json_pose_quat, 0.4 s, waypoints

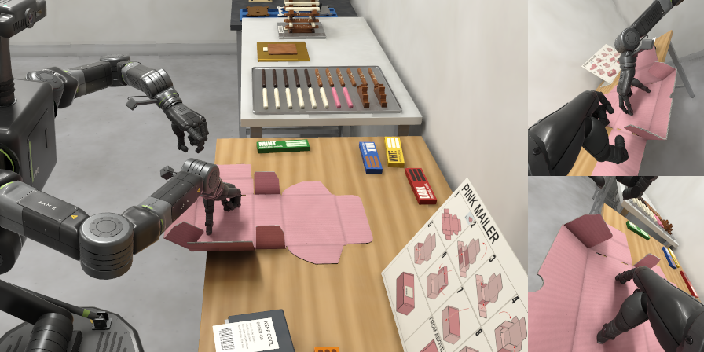R 525 -7 17, 2 1 -100, 41 91 1, 96, tips 15 -12 123, 23 105 125, 6 106 126, -10 40 66, -21 39 59. L 453 138 124, 24 -25 -94, -63 69 -34, 28, tips 16 -17 107, 16 -76 108, 6 -44 74, -10 -40 66, -21 -39 60. Base. Camera 609 -1194 896, 2 84 -54, 100 -3 0
{"right": {"position": [0.525, -0.007, 0.017], "rotation": [0.007, 0.207, 0.978, 0.005], "gripper": 0.096, "thumb": [0.015, -0.012, 0.123], "index": [0.023, 0.105, 0.125], "middle": [0.006, 0.106, 0.126], "ring": [-0.010, 0.040, 0.066], "little": [-0.021, 0.039, 0.059]}, "left": {"position": [0.453, 0.138, 0.124], "rotation": [0.066, -0.356, 0.918, -0.162], "gripper": 0.028, "thumb": [0.016, -0.017, 0.107], "index": [0.016, -0.076, 0.108], "middle": [0.006, -0.044, 0.074], "ring": [-0.010, -0.040, 0.066], "little": [-0.021, -0.039, 0.060]}, "base": [0.000, 0.000, 0.000]}

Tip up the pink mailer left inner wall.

{"right": {"position": [0.522, -0.008, 0.004], "rotation": [-0.003, 0.207, 0.978, -0.018], "thumb": [0.016, -0.012, 0.123], "index": [0.023, 0.106, 0.124], "middle": [0.006, 0.113, 0.126], "ring": [-0.010, 0.040, 0.065], "little": [-0.021, 0.040, 0.059]}, "left": {"position": [0.446, 0.224, 0.080], "rotation": [0.050, -0.330, 0.933, -0.135], "index": [0.016, -0.077, 0.108], "middle": [0.006, -0.043, 0.074]}}
